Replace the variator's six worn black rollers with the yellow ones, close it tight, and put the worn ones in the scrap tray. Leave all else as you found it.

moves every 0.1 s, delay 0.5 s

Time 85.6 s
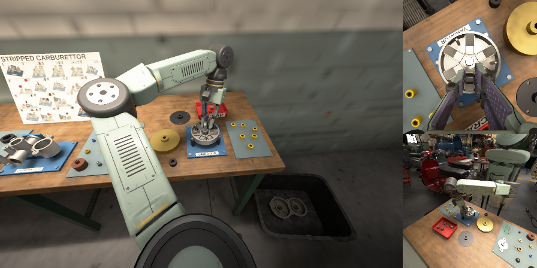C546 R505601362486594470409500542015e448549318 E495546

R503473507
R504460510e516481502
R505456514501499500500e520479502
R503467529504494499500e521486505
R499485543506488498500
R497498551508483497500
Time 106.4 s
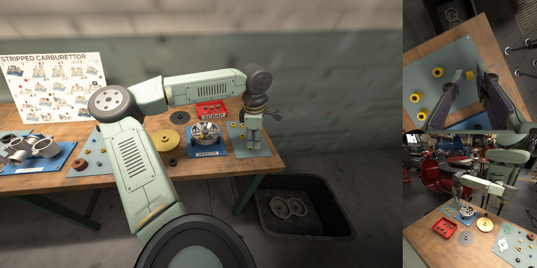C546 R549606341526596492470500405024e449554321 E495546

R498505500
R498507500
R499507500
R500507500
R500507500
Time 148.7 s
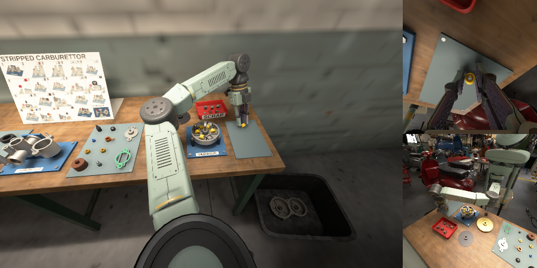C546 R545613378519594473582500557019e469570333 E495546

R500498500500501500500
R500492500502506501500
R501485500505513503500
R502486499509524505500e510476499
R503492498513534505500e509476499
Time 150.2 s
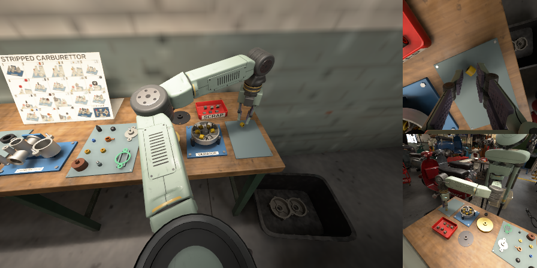C546 R547606376504600509592500461024e467559331 E495546

hold
hold
hold
hold
R500505501
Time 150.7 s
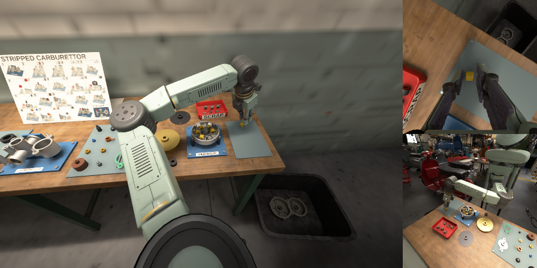C546 R548606376526595519557500418024e452568326 E495546

R501510502
R501511501
R500508500
hold
R500501500500500500487
hold
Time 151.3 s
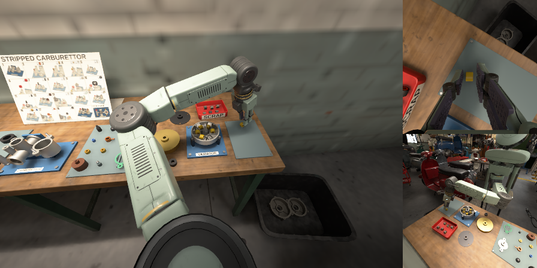C546 R548608376526595519558500418024e452569326 E495546

hold
hold
R499498500
R499486500500497500500
R499471499500492500500
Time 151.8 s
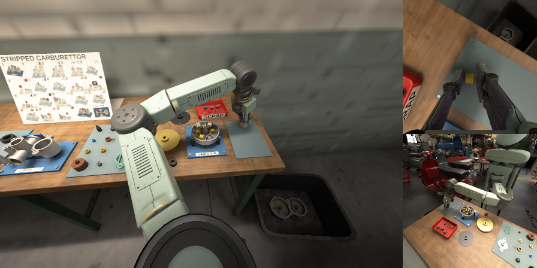C546 R548611377527595519558500418022e452570326 E495546

R497457495500482500500e502474497
R491451491500472500500e502466494
R482453484500464500500e497461488
R474460477500460500500
R467473471500458500500
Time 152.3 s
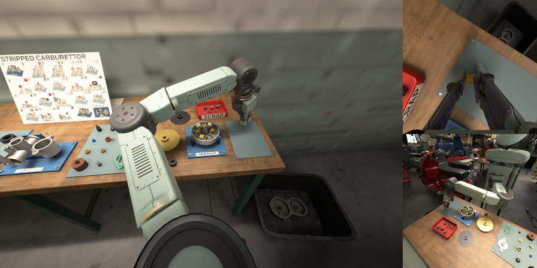C546 R548607376526595519560500420015e452569326 E495546

R462485468499457500500
R460494467499458501500
R458498465498458501500
R457501465499461500500e481484473
R458505468499467500500
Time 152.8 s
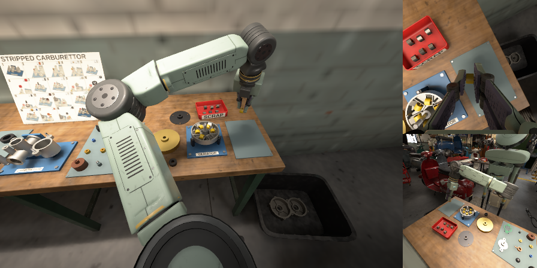C546 R538583368511594532595500469015e450551321 E495546

R469521482498478501500
R479537496498488501500
R489540504499495500500
R493532505
R497518503
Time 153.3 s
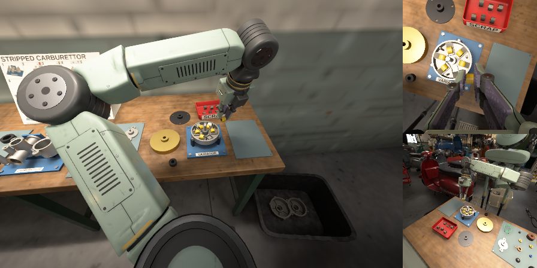C546 R516581350487594531590499543015e440538306 E495546

hold
hold
hold
R500503501
R499506502
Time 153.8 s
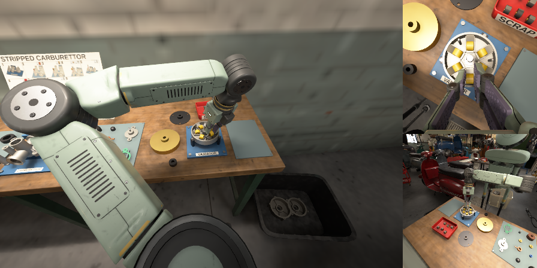C546 R507597349481595526582501558015e434541302 E495546

R499508502
R499507502
R499504501
hold
hold
hold
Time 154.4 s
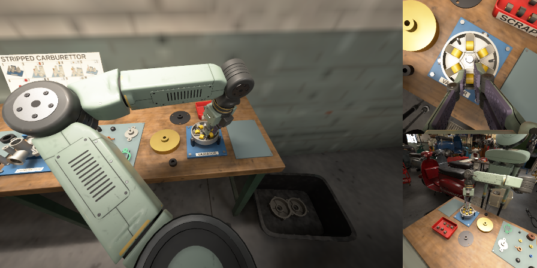C546 R507599349481595526582500557015e433543303 E495546

R500500500500500500510
R500500500500500500504
R500499500
R500498500
R502489498
R504476494e503492498
R504463494e504488497
R502456497499501500500
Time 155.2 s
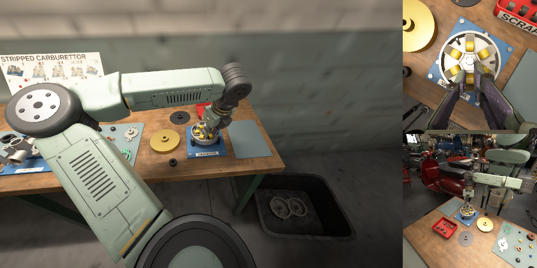C546 R507601350481595526582500557015e433544303 E495546

R492463510498504499521
R476482530496508498500
R464498544494510497500
R462505548493512496500
R462509547493513496500
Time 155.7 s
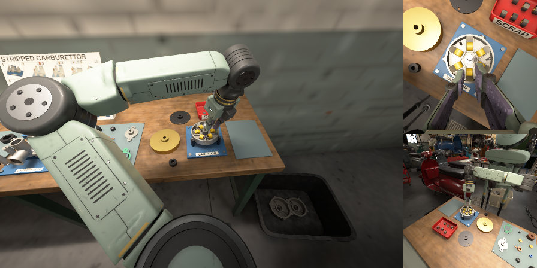C546 R508588348482595527582500557019e434540302 E495546

R463512546493514497500
R463518546493514498500
R466526543493514498500
R470535538493513498500e509512515
R475543532494512499500
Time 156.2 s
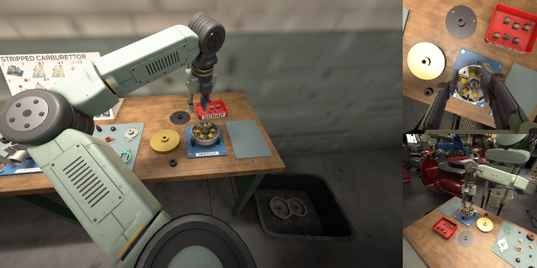C546 R493582367491598519591500542040e431545301 E495546

R483544523496510500500
R491541512497507500500
R497529505498504500500
R499514501
hold
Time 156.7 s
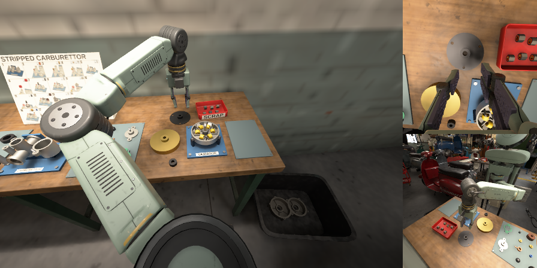C546 R475596390500600504598500518040e433555308 E495546

hold
hold
R501507501
R501513501
R501512500
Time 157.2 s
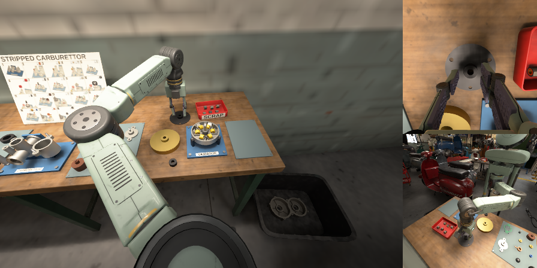C546 R472611394500600499600500508040e435563313 E495546

R500506500
R500502500
R500501500
R500501500500500500481
R500500500
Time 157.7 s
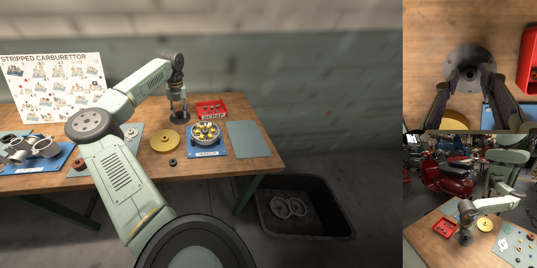C546 R472614395500600500600500509040e435564313 E495546

hold
hold
hold
hold
R500500500500500500492
